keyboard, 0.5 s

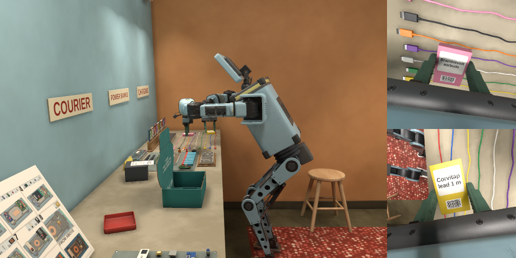R 109 398 2319, 3 94 -34, -99 0 -12, 54. L -60 403 2253, 0 100 0, 11 0 99, 54. Base. Camera 494, -1 16 99, 100 4 0

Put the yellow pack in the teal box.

R> d12 r55 w73 e22 x1 L> d43 r45 s99 x1
